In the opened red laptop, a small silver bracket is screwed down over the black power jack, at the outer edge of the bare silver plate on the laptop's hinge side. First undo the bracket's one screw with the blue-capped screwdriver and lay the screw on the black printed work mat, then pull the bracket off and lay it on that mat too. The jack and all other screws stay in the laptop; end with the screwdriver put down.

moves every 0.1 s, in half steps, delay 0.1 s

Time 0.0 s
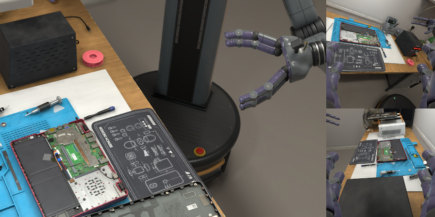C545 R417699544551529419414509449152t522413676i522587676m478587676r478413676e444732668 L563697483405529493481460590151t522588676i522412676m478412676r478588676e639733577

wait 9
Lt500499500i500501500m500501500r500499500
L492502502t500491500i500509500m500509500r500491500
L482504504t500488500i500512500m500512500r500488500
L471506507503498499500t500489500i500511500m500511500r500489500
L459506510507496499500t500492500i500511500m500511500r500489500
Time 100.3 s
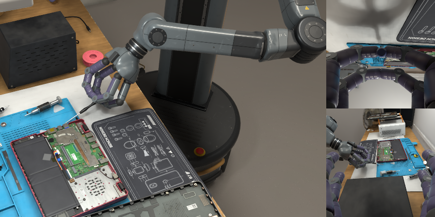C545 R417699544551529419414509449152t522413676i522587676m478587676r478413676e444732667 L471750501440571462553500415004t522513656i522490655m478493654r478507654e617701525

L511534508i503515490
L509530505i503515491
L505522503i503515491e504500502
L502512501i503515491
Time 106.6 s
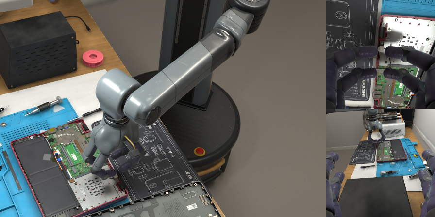C545 R417699544551529419414509449152t522413676i522587676m478587676r478413676e444732667 L490753443498600501416499446011t522515656i522485656m478485656r478515656e567674517

L500516496496502498500
hold
hold
hold
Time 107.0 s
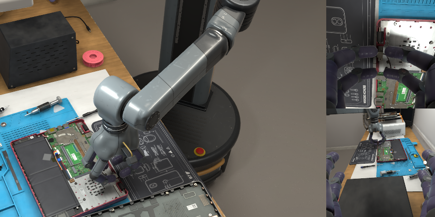C545 R418699544551529419414509449152t522413676i522587676m478587676r478413676e444732667 L491756442500600500414500449011t522515656i522485656m478485656r478515656e561675520

L500502500
L502506501
L502512501
L502512501
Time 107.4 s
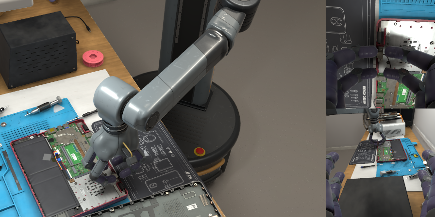C545 R417699544551529419414509449152t522413676i522587676m478587676r478413676e444732667 L491757442500600500414500449011t522515656i522485656m478485656r478515656e562675520

L500508500
L500506500
L500504500
hold
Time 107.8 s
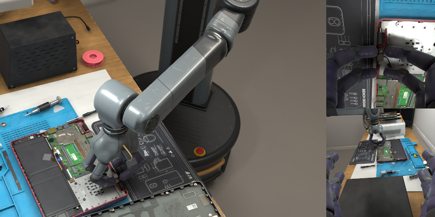C545 R417699544551529419414509449152t522413676i522587676m478587676r478413676e444732667 L491758442500600500414500449011t522515656i522485656m478485656r478515656e561676520

hold
L500500500t500495500i500504500m500504500r500496500
Li500505500m500505500r500495500
Lt500495500r500495500
Lt500496500i500505500m500505500r500495500
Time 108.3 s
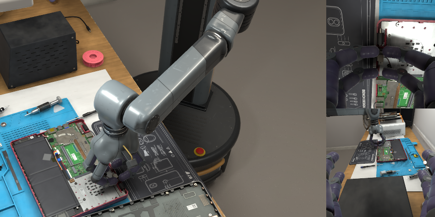C545 R417699544551529419414509449152t522413676i522587676m478587676r478413676e444732667 L491759442500600500414500449003t522511656i522489656m478488656r478511656e561676520

Lt500496500i500505500m500505500r500495500
Lt500499500i500501500m500502500r500499500
Lt500499498i500503498m500503498r500496498
Lt500498498i500504498m500503498
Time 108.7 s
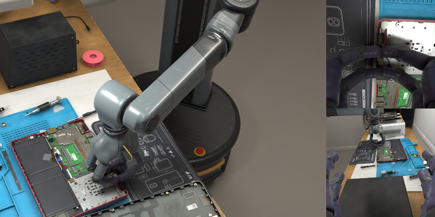C545 R417699544551529419414509449152t522413676i522587676m478587676r478413676e444732667 L491759442500600500414500449000t522508656i522491656m478492656r478508657e561676520

hold
hold
Lt500497499i500504498m500504498r500495498
L500498500i500505497m500505497r500495497
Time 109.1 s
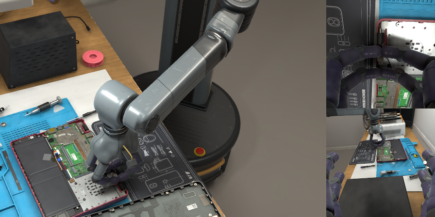C545 R417699544551529419414509449152t522413676i522587676m478587676r478413676e444732667 L491759442500600500414500449000t522508656i522493656m478492656r478508656e561676520

L500496500t500497498
L500492500
L500488500m500505498
L500484500
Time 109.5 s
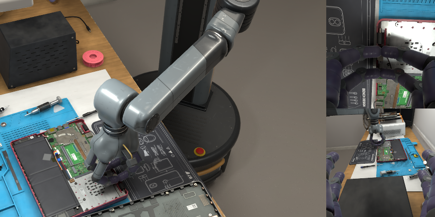C545 R417699544551529419414509449152t522413676i522587676m478587676r478413676e444732667 L491757442500600500414500449000t522508656i522493656m478492655r478507656e561676520

L502480501
L502478501
L503476499
L500480500
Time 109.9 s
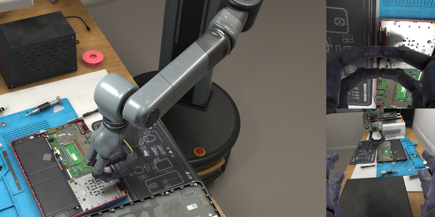C545 R417699544551529419414509449152t522413676i522587676m478587676r478413676e444732667 L491753442500600500414500449000t522508656i522493656m478492656r478507656e563674519

hold
hold
hold
L510500503
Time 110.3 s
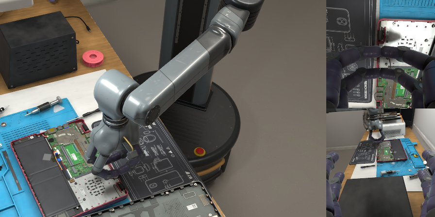C545 R417699544551529419414509449152t522413676i522587676m478587676r478413676e444732667 L491751442500600500414500449000t522508656i522493656m478492656r478507656e564673518

L521500507
L538500509
L552500514
L555504516
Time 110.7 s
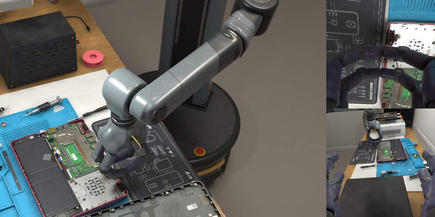C545 R417699544551529419414509449152t522413676i522587676m478587676r478413676e444732667 L497751444500600499414500449000t522508656i522493656m478492656r478507656e572674516

L553510515
L541522513
L529530509
L520532506
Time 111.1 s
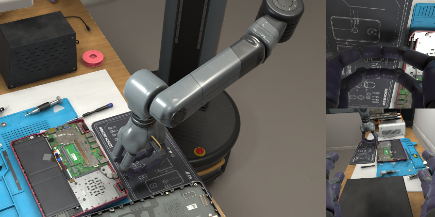C545 R418699544551529419414509449152t522413676i522587676m478587676r478413676e444732667 L507755447500600499414499449000t522508656i522493656m478492656r478507656e588676513

L516532504
L510526503
L506514501
L502506501
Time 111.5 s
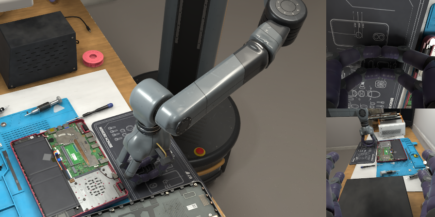C545 R417699544551529419414509449152t522413676i522587676m478587676r478413676e444732667 L510761447500600500414500449000t522508656i522493656m478492656r478507656e591679514

L502502501
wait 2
L500500500
L500502500
L500506500
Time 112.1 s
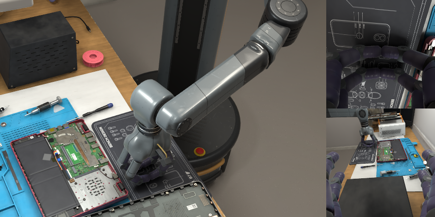C545 R417699544551529419414509449152t522413676i522587676m478587676r478413676e444732667 L510761447500600500414500449000t522508656i522493656m478492656r478507656e592679514

L500506500
L500506500
L500506500
L500506500
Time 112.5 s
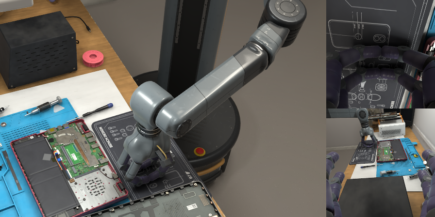C545 R417699544551529419414509449152t522413676i522587676m478587676r478413676e444732667 L510763447500600500414500449000t522508656i522493656m478492656r478507656e591680514

L500506500
L502508501
L500500500
hold
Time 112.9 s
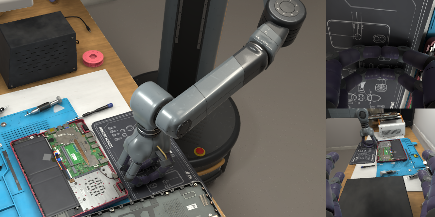C545 R417699544551529419414509449152t522413676i522587676m478587676r478413676e444732667 L510763447500600500414499449000t522508655i522493655m478492656r478507656e591680514

hold
hold
hold
hold
L502500501
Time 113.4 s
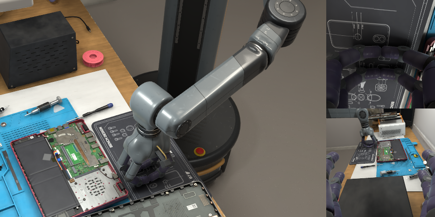C545 R417699544551529419414509449152t522413676i522587676m478587676r478413676e444732667 L510763447500600500414500449000t522508655i522493655m478492656r478507656e591680514

Lt500498499i500504498m500503498r500496498
Lt500499500i500501500m500501500r500499500
L500498500t500501500i500499500m500499500r500501500
Lt500502500i500498500m500498500r500502500
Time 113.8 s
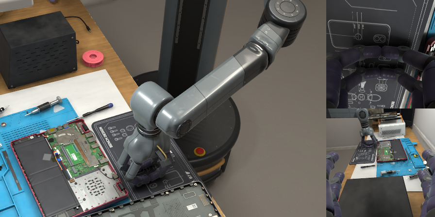C545 R417699544551529419414509449152t522413676i522587676m478587676r478413676e444732667 L510763447500600500414500449000t522508655i522493656m478492656r478507656e591680514

L500500500t500507501i500493500m500494500r500507500
Lt500508500i500491500m500492500r500509500
hold
hold
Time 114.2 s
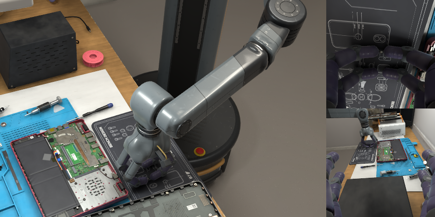C545 R417699544551529419414509449152t522413676i522587676m478587676r478413676e444732667 L510763447500600500414500449011t522515656i522485656m478485656r478515656e591680514

hold
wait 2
L500494500
L500488500
L500480500
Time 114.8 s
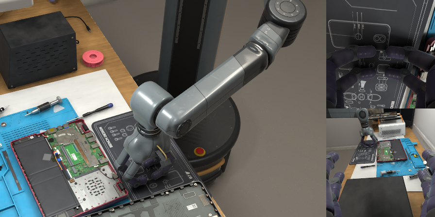C545 R417699544551529419414509449152t522413676i522587676m478587676r478413676e444732667 L510762447500600500414500449015t522517656i522483656m478483656r478517656e591680514

L500472500
L500466500
L502466501
L502480501
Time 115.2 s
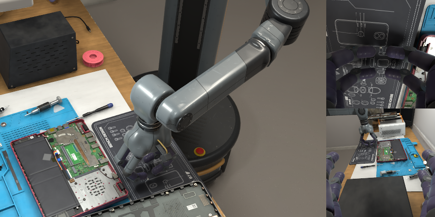C545 R417699544551529419414509449152t522413676i522587676m478587676r478413676e444732667 L510757447500600500414500449015t522517656i522483656m478483656r478517656e593677513

L500494500
hold
hold
L496496500500514500500t500503500i500497500m500497500r500503499
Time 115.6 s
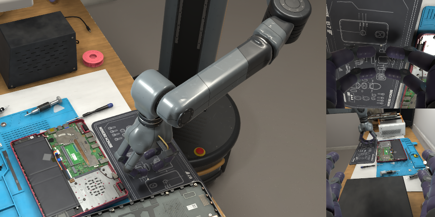C545 R417699544551529419414509449152t522413676i522587676m478587676r478413676e444732667 L510754447500600500414500449015t522517656i522483656m478483656r478517656e593676513

L492494498500530500500
L487490495500550500500m500497500r500503500
L480486494500568500500
L474486493500580500500
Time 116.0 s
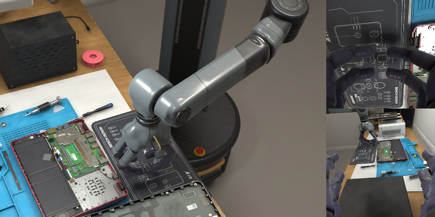C545 R417699544551529419414509449152t522413676i522587676m478587676r478413676e444732667 L509753447500600500405500470020t522520655i522480656m478480656r478520656e591676513

L472488492500588500500
L472492492500592500500
L472496492498592499500
L472502492497586501500
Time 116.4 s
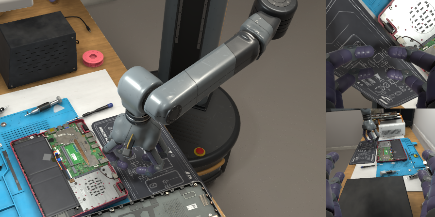C545 R417699544551529419414509449152t522413676i522587676m478587676r478413676e444732667 L503750445500600501406500535021t522520655i522480656m478479656r478521656e583674514

L472508492499578502500
L480516494500560500500
L488520498500540500500
L494518499500520500500
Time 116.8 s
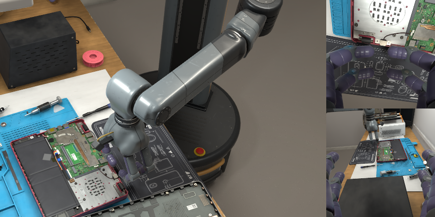C545 R417699544551529419414509449152t522413676i522587676m478587676r478413676e444732667 L497752444500600501442500581021t522520655i522480656m478479656r478521656e574674515

L498514499
L501508498
L500504500
hold
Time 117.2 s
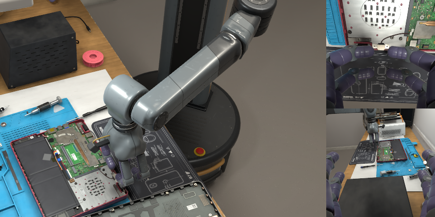C545 R417699544551529419414509449152t522413676i522587676m478587676r478413676e444732667 L496755444500600501449499586021t522520655i522480656m478479656r478521656e572675516

hold
L500504500
L500508500
L500510500
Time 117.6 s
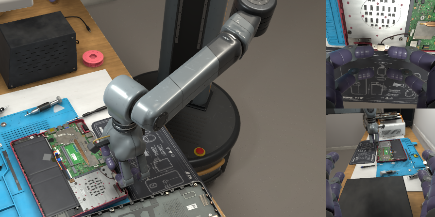C545 R417699544551529419414509449152t522413676i522587676m478587676r478413676e444732667 L496756444500600501449500586021t522520655i522480656m478479656r478521656e572675516

L500508500
L500506500
L500504500
hold
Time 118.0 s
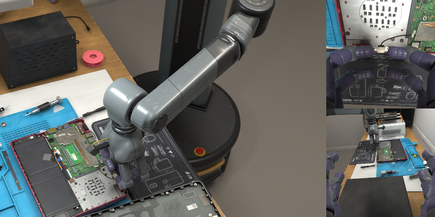C545 R417699544551529419414509449152t522413676i522587676m478587676r478413676e444732667 L496758444500600501449499586021t522520655i522480656m478479656r478521656e571676517

hold
Lt500494500i500505500m500505500r500495500
hold
Li500505500m500505500r500495500
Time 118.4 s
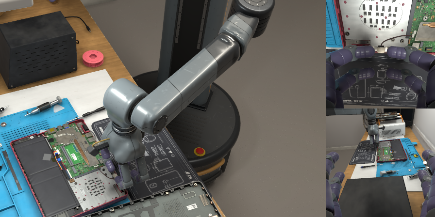C545 R417699544551529419414509449152t522413676i522587676m478587676r478413676e444732667 L496758444500600501449500586016t522517656i522482656m478481656r478519656e571676517

Lt500497500i500505500m500505500r500495500
Li500505500m500505500r500495500
Lt500498500i500505500m500505500r500495500
Lt500497500i500499500m500505500r500495500
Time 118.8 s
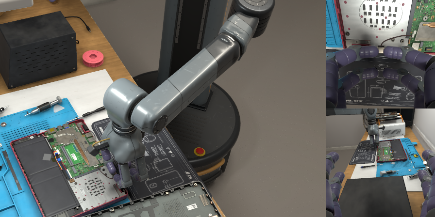C545 R417699544551529419414509449152t522413676i522587676m478587676r478413676e444732667 L496758443500600501449500586007t522513656i522487656m478487656r478513656e571676517

Lt500496501m500505500r500495500
Lm500505500r500495500
Lt500496500
Lt500500499i500503499m500502499r500498499
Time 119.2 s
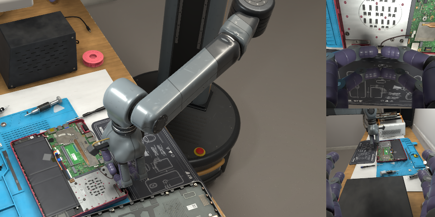C545 R417699544551529419414509449152t522413676i522587676m478587676r478413676e444732667 L496758444500600501449500586004t522509656i522486656m478492657r478508657e571676517

Lt500498498i500506497m500505496r500495496
Lt500498498i500508496m500507495r500493495
Li500507497m500507496r500493496
hold
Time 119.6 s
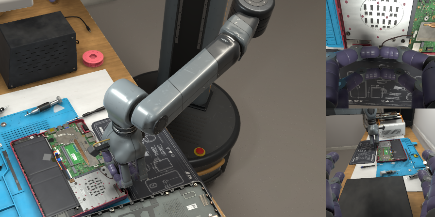C545 R417699544551529419414509449152t522413676i522587676m478587676r478413676e444732667 L496758443500600501449499586000t522507654i522490654m478493656r478507656e571676517

hold
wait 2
L500498500
L500496500t500500501i500501500m500504498r500496498
L500492500i500500501m500503498r500497498
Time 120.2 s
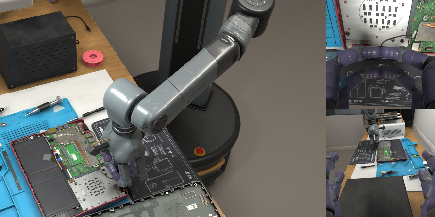C545 R417699544551529419414509449152t522413676i522587676m478587676r478413676e444732667 L496758444500600501449500586000t522507654i522491654m478493656r478507656e571676517

L500490500i500501500
L502488501m500503498r500497498
L502484501t500499499i500502499m500504498r500496498
L500482500t500497498i500504497m500506497r500494497
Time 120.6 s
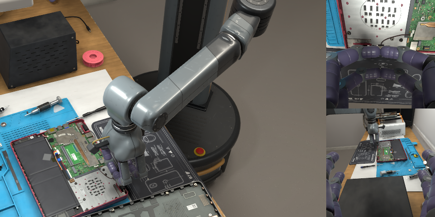C545 R417699544551529419414509449152t522413676i522587676m478587676r478413676e444732667 L496756444500600501449500586000t522507656i522490655m478492656r478508656e572675516

L500482500t500499499i500502499m500503498r500497498
L500486500r500498499
Li500501500m500502499
L500498500
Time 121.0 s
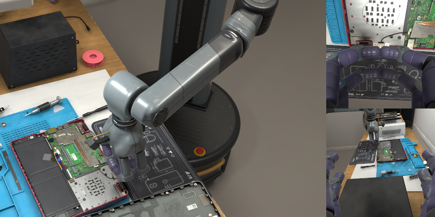C545 R417699544551529419414509449152t522413676i522587676m478587676r478413676e444732667 L496752444500600501449500586000t522507655i522491655m478492656r478508656e572674516

Li500501499
Lm500502498
Lt500501500i500500499m500500499r500500499
L500502500t500506500i500496500m500494499r500506499
L500504500t500511501i500491501m500488500r500513500
L500506500t500511501i500490501m500487501r500513501
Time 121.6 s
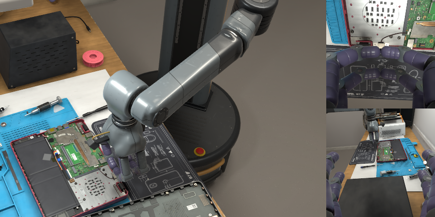C545 R417699544551529419414509449152t522413676i522587676m478587676r478413676e444732667 L496752444500600501449500586003t522511655i522489655m478489655r478511655e572674516

L500506500
L500508500
L500510500t500501500m500499500r500501500
L500512500
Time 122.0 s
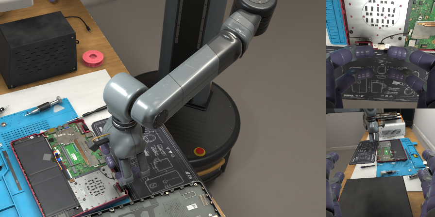C545 R417699544551529419414509449152t522413676i522587676m478587676r478413676e444732667 L496754443500600501449499586021t522520656i522480656m478478656r478522656e572674516

L500510500
L502508501m500501500r500499500
L502506501
hold
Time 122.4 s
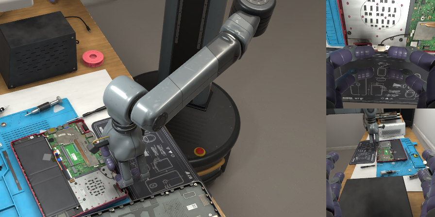C545 R417699544551529419414509449152t522413676i522587676m478587676r478413676e444732667 L496756443500600501449500586021t522520656i522480656m478478656r478522656e571675516

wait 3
L500502500
L500504500
L499506502
L500506500
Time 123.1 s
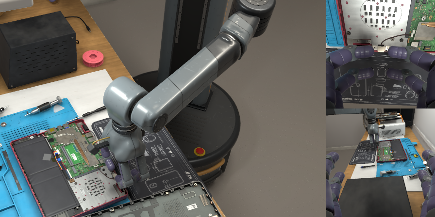C545 R417699544551529419414509449152t522413676i522587676m478587676r478413676e444732667 L496757444500600501449500586021t522520656i522480656m478479656r478521656e571676516

L500506500
L502504501
L502504501
L500504500
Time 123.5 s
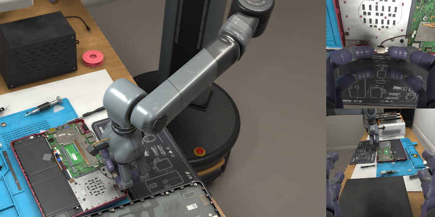C545 R417699544551529419414509449152t522413676i522587676m478587676r478413676e444732667 L496758444500600501449499586021t522520656i522480656m478479656r478521656e571676517

L500506500
L500506500i500499501
hold
hold
L500502500i500498502
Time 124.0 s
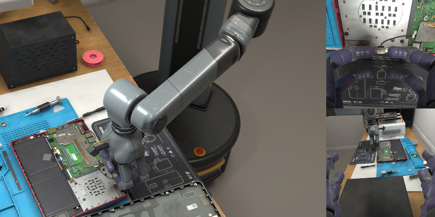C545 R417699544551529419414509449152t522413676i522587676m478587676r478413676e444732667 L496759444500600500449500586020t522520656i522481655m478479656r478521656e571677517

L500498500t500496500i500502502m500505500r500495500
Lt500495500i500504501
Li500505500m500505500r500495500
Lt500496500i500505500m500505500r500495500
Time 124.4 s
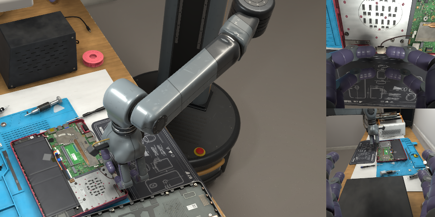C545 R417699544551529419414509449152t522413676i522587676m478587676r478413676e444732667 L496758444500600500449500586014t522516656i522483656m478483656r478517656e571676517

Li500505500m500505500r500495500
Lt500497500i500505500m500505500r500495500
Lt500502500i500500499m500505500r500495500
Li500500499m500505499r500495499
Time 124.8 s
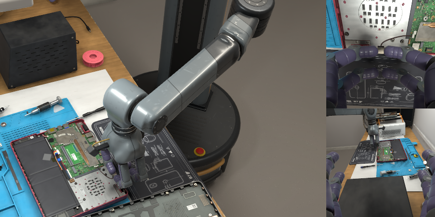C545 R417699544551529419414509449152t522413676i522587676m478587676r478413676e444732667 L496758444500600501449500586009t522514657i522486657m478488656r478511656e571676517

Lt500500499i500502499m500501499r500499499
Lt500496498i500505498m500502498r500498498
Lt500494498i500507497m500504497r500496497
Lt500495498i500508496m500505497r500495497
Lt500494497i500509495m500506497r500494497
Li500510495
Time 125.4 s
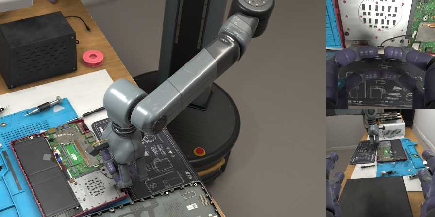C545 R417699544551529419414509449152t522413676i522587676m478587676r478413676e444732667 L496758444500600501449500586008t522514656i522486656m478492654r478508654e571676517

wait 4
L500498500
L500494500
L500492500
L502492501
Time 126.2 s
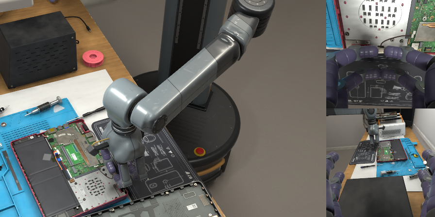C545 R417699544551529419414509449152t522413676i522587676m478587676r478413676e444732667 L496758444500600501449500586008t522514656i522487656m478492654r478507654e571676517

L502492501
L500490500
L500488500
L500486500
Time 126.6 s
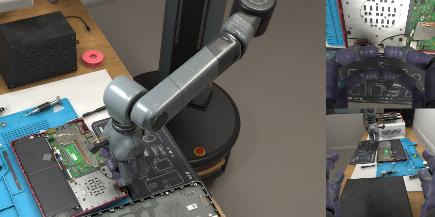C545 R417699544551529419414509449152t522413676i522587676m478587676r478413676e444732667 L496756444500600501449500586008t522514656i522487656m478492654r478507654e571675516

L500484500
L500482500
L500488500
hold
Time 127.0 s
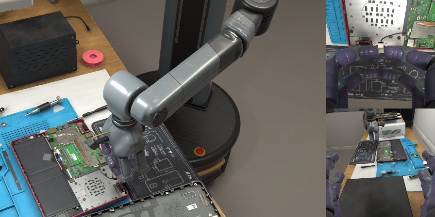C545 R417699544551529419414509449152t522413676i522587676m478587676r478413676e444732667 L496752444500600500449500586008t522514656i522487656m478492654r478507654e572674516

hold
L506500506
L514500516
L526500527
